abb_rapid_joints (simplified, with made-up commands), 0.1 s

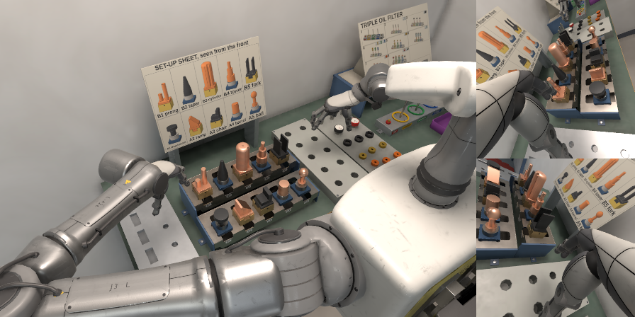R joints 35 82 -49 120 83 -42 -6, 562 -343 177, 0 1 -100, 65 76 1, 104, tips 9 -10 133, 25 112 135, 7 113 136, -11 43 71. L joints 48 86 -58 131 85 -42 -2, 522 278 226, -1 0 -100, -52 85 1, 104, tips 9 10 133, 26 -112 135, 7 -112 136, -11 -43 72. Torso joints 871. Base. Camera -81 415 975, 61 -35 -71, -50 -86 0
T_ROB_R: MoveAbsJ [35.2,82.1,-48.5,119.8,83.1,-41.5,-6.3], v10, fine, tool0;
T_ROB_R: g_MoveTo 103.7;
T_ROB_R: Set_thumb [8.7,-10.3,132.9];
T_ROB_R: Set_index [25.3,112.3,134.9];
T_ROB_R: Set_middle [6.9,113.0,135.7];
T_ROB_R: Set_ring [-10.7,43.3,71.1];
T_ROB_L: MoveAbsJ [48.4,85.9,-58.2,130.9,85.3,-42.1,-2.2], v10, fine, tool0;
T_ROB_L: g_MoveTo 103.7;
T_ROB_L: Set_thumb [8.7,10.1,133.0];
T_ROB_L: Set_index [25.6,-112.3,134.9];
T_ROB_L: Set_middle [6.8,-112.4,135.6];
T_ROB_L: Set_ring [-10.8,-43.0,71.5];
Set_torso [871.0];
Set_base [0.0,0.0,0.0];

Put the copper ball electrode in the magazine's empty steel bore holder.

Stop;
